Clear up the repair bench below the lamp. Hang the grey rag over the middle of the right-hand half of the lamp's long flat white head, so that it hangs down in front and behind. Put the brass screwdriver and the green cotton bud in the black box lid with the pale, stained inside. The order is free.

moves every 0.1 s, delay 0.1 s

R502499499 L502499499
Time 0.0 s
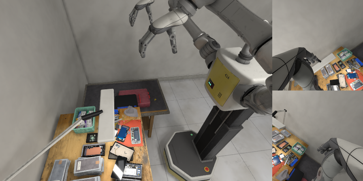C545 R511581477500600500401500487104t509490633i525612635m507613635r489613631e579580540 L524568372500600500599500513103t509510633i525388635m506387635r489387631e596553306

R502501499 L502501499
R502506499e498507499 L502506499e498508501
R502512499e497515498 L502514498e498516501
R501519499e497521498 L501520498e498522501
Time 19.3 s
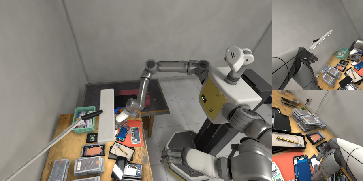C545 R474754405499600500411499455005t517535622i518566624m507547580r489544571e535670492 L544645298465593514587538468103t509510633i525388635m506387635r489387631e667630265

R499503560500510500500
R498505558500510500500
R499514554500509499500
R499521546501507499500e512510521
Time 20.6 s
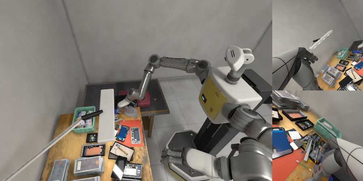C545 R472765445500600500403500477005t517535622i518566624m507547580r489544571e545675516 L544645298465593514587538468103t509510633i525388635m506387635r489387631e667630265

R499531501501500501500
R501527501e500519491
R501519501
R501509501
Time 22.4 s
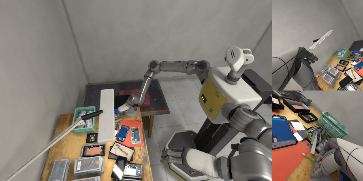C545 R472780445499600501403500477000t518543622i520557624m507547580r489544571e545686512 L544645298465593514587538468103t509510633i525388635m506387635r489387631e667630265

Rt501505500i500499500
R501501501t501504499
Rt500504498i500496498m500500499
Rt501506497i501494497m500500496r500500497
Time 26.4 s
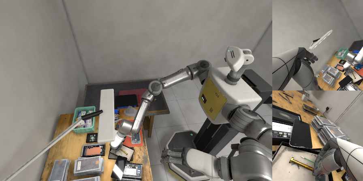C545 R468773363500600500427500431000t519544623i520555624m507548569r489546562e539685443 L544645298465593514587538468103t509510633i525388635m506387635r489387631e667631265

Rt500504498m499499502r500499502
Rt500504498m499499503
Rt500504498r500499502
R502499502t500504498m500500502
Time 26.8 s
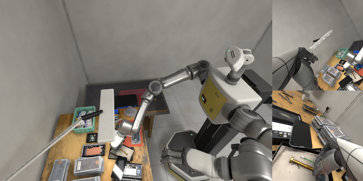C545 R468773364500600500427500431000t519544623i520555624m507547572r489545564e539685443 L544645298465593514587538468103t509510633i525388635m506387635r489387631e666631265

hold
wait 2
Rt500502499i500499499
Rt500501500i500499500
Rt500499500i500501500
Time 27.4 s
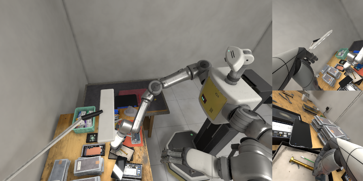C545 R468773364500600500427500431000t519544623i520555624m507547573r489545564e539685443 L544645298465593514587538468103t509510633i525388635m506387635r489387631e666631265

hold
Rt500498500i500501500
Rt499497500i499503500m500500502r500500502
Rt499495500i499507500m500499503r500499504
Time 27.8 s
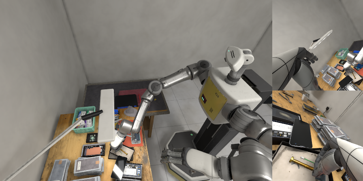C545 R468773364500600500427500431000t518543623i520556624m507547573r489545564e539685443 L544645298465593514587538468103t509510633i525388635m506387635r489387631e666631265

Rt499494499i499508500m500499504r500499505
Rm500499504r500499504
Rm500500502r500500503
Rm500500502
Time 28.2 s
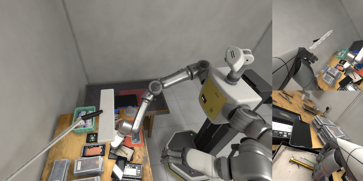C545 R468773364500600500427500431002t517537622i519564624m507546577r490543569e539685443 L544645298465593514587538468103t509510633i525388635m506387635r489387631e667631265

Rm500501502
R502494502
R502485502
R503475503
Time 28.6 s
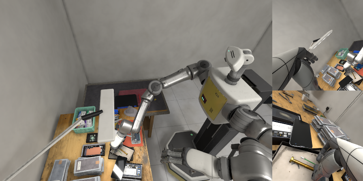C545 R469773364500600500427500431004t517536622i519565624m507547580r489544571e539684443 L544645298465593514587538468103t509510633i525388635m506387635r489387631e667631265

R505469506
R506470509
R507475511
R506484510e496486512
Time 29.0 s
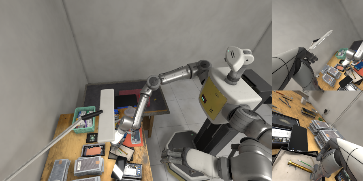C545 R470762365500600500427500431004t517536622i519565624m507547580r489544571e535676450 L544645298465593514587538468103t509510633i525388635m506387635r489387631e667631265

R504493506e499492504
hold
R502499500
hold
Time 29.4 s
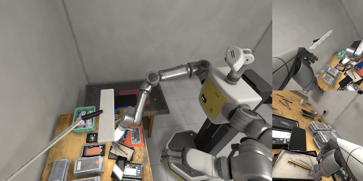C545 R471759368500600500427500431004t517536622i519565624m507547580r489544571e534672454 L544645298465593514587538468103t509510633i525388635m506387635r489387631e667630265

hold
hold
Rt499497504i499506505
Rt496484510i497520511
Rt493467512i497536511
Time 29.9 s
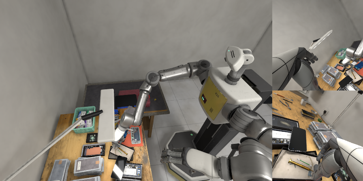C545 R471758367500600500427500431005t517536623i518566625m507547580r489544571e534672454 L544645298465593513587538468103t509510633i525388635m506387635r489387631e667630265

Rt493461507i499539504
Rt495469501
hold
hold
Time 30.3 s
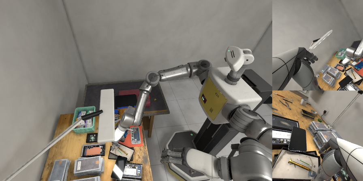C545 R471758367500600500427500431066t510496635i516609635m507547580r489544571e534672454 L544645298465593514587538468103t509510633i525388635m506387635r489387631e667630265

Ri500501500
hold
hold
hold
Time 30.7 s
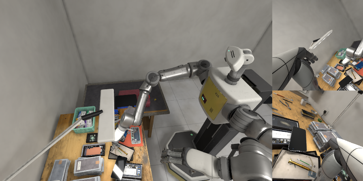C545 R471758367500600500427500431073t509490633i516612634m507547580r489544571e534672454 L544645298465593514587538468103t509510633i525388635m506387635r489387631e667630265

R505497511500503500500t500503501i500498501
R510494522500507500500t501507500i500495501
R515492535500511499500t502510501i500492501
R520492545500514499500t502511500i500491501
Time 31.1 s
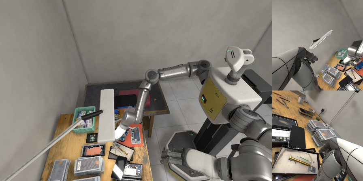C545 R473757373500600500423500436066t510495634i516608635m507547580r489544571e533671459 L544645298465593514587538468103t509510633i525388635m506387635r489387631e667630265

R522496552500516498500t502510500i500490500e500499550
R523499554500517498500t502510500i500490500e503499548
R524501554500518498500t502510500i500490500e505499544
R524501554501518498500t502511500i500490500
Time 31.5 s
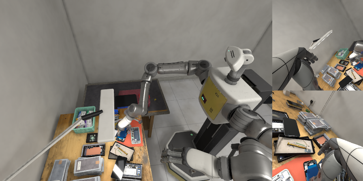C545 R481756393501600500411501455047t512508634i516595636m507547580r489544571e533671480 L544645298465593514587538468103t509510633i525388635m506387635r489387631e667631265

R524502556501518497500t502510500i500489500
R523501556501518497500t501508500i500490500
R524502556501518497500t500502500i500497500m500500499e513497540
R524502555501518497500t499496500i500499500m499500500e514497537
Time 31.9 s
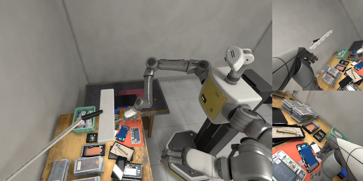C545 R491756415504600499402503479029t513520634i516583636m507547580r489544571e537671499 L544645298465593514587538468103t509510633i525388635m506387635r489387631e667630265

R524503555501518497500t500499500i500498500e515497535
R523504554501518497500t500499500m500500501
R522510551501518497500t500506499i500493499m500500499r500500499
R520515547501517498500t500501500i500499500m500500501r500500501
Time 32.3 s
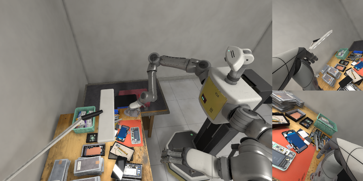C545 R500757437506600498400506505030t513518634i516581636m506547580r489544571e543670515 L544645298465593514587538468103t509510633i525388635m506387635r489387631e667630265

R515516536501513498500t500501500i500499500e511506516
R510514524501508498500t500501500i500502500m500500501r500500501
R506508511501504499500
hold
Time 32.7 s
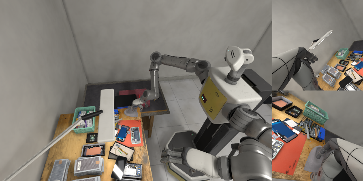C545 R505763450508600497403508521027t514520634i517580635m506547580r489544572e549672523 L544645298465593513587538468103t509510633i525388635m506387635r489387631e666630265

hold
hold
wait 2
R500500501
R499500500
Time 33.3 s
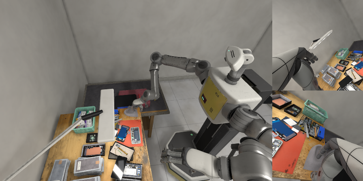C545 R505764450508600498403508522026t514521634i517580635m506547580r489544572e549673523 L544645298465593513587538468103t509510633i525388635m506387635r489387631e666630265

hold
hold
hold
R501506501
R501514502
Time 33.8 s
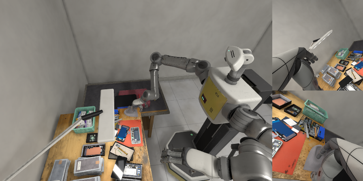C545 R505764450508600498403508521026t514521634i517580635m506547580r489544572e549673523 L544645298465593513587538468103t509510633i525388635m506387635r489387631e667630265

R501522502500500499500
R501525502
R501522502
R501517502
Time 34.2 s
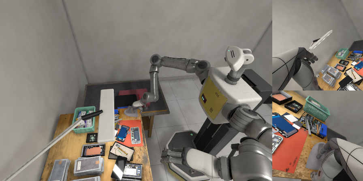C545 R505772450509600498403509521026t514521634i517580635m506547580r489544572e549679522 L544645298465593513587538468103t509510633i525388635m506387635r489387631e667630265

R501508501e499504497
hold
hold
hold
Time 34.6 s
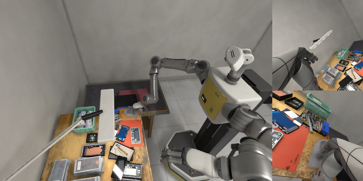C545 R505776450509600498403509521026t514521634i517580635m506547580r489544572e549681521 L544645298465593513587538468103t509510633i525388635m506387635r489387631e667630265

hold
R501500501
R502501501
R507502501
R514502502
R519501503
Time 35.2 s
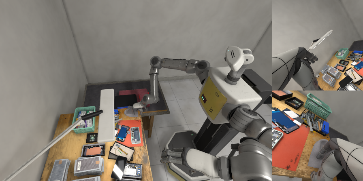C545 R506777450509600498403509522027t514521634i517581635m506547580r489544572e550682521 L544645298465593514587538468103t509510633i525388635m506387635r489387631e666630265

R520501503
R520502502
R520502502
R519502502
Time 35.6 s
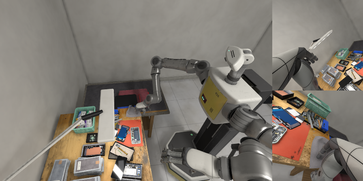C545 R513777451508600498403508522027t514521634i516581635m506547580r489544572e552683524 L544645298465593514587538468103t509510633i525388635m506387635r489387631e666630265

R517502502i499499500
R511502502
R506502502i500498500
hold
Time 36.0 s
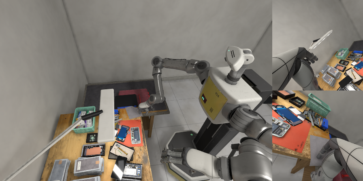C545 R519777451508600498403508521027t514521634i516582635m506547580r489544572e553685526 L544645298465593514587538468103t509510633i525388635m506387635r489387631e666630265

hold
R502497501501500502500
R503496501501500505500
R503498501502500510500
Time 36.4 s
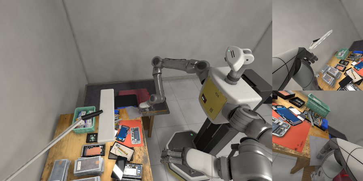C545 R519776452506600499403506522026t514521634i516580635m506547580r489544572e554685526 L544645298465593514587538468103t509510633i525388635m506387635r489387631e666630265

R504502501503500515500i500500501
R504504500504500518500i500501500
R504505500505500519500e502524489
R504505501505500519500e502524488
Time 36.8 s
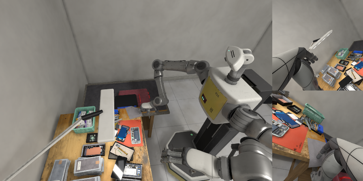C545 R520777452485599503403485521027t514521634i516581636m506547580r489544572e555692525 L544645298465593513587538468103t509510633i525388635m506387635r489387631e666630265

R504506501504500520500e503526487
R504506500504500520500e505527487
R504506500504500520500e505527485
R504506501504500519500
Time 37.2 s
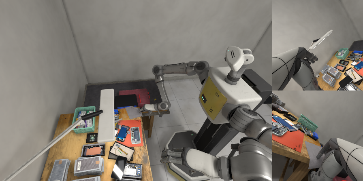C545 R520779452459591509411458519027t514521634i516581635m506547580r489544572e557702520 L544645298465593514587538468103t509510633i525388635m506387635r489387631e666630265

R504507501504500519500e511530487
R503506500505500520500e516533489
R504507501505500520500e519534490
R503507501504500520500e520533490
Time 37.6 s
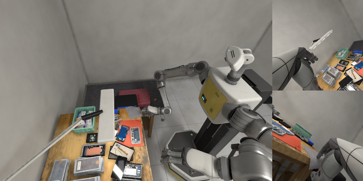C545 R520781452436576514426435516027t514521634i516581635m506547580r489544572e561713515 L544645298465593514587538468103t509510633i525388635m506387635r489387631e666630265

R502507501504500519500e521530490
R500507500504500518500e520527489
R497506500503500515500e517522490
R491504500502500510500e513516494
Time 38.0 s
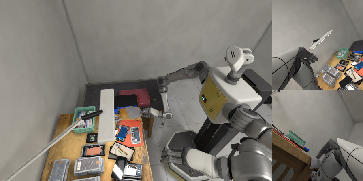C545 R520783452419556518445417512027t514521634i516581635m506547580r489544572e569726511 L544645298465593514587538468103t509510633i525388635m506387635r489387631e666630265

R487501500e509509499
R490500500e505503501
hold
hold
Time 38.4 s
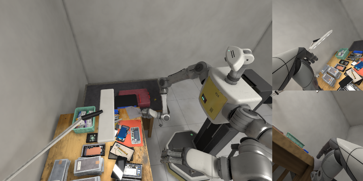C545 R515783452416551519450414511027t514521634i516581635m506547580r489544572e573730510 L544645298465593514587538468103t509510633i525388635m506387635r489387631e666630265

R501499501
R501498501t500501500i500499500
R500494501t501504500i500495500
R500491501499500501500t501508500i500492500e503500505
R501490501t502510500i500490500e505501506
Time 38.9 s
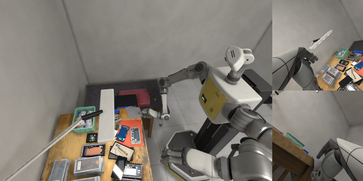C545 R515783452416551519450414511025t514522634i517580635m506547580r489544572e573730510 L544645298465593514587538468103t509510633i525388635m506387635r489387631e666630265

R503492501500500501500t501510500i500489500e507502506
R503494501t501506501i500495500e506502504
R504497501t500502500i500495499m500500499r500500499e508504504
R505499501t500498500i500499500m501500500e508505503
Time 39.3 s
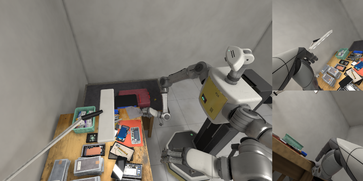C545 R516779452415550519451413511008t516533634i517568636m506547580r489544572e576730513 L544645298465593514587538468103t509510633i525388635m506387635r489387631e666630265

R505499501t500501500i500497500m501500500e508505503
R505499502t500501500i499500500m500500501e509504503
R504499502t501509498i501493498m499500499r500500499e509504503
R504499501t500501500i500499500m499500500r500500501e509504503
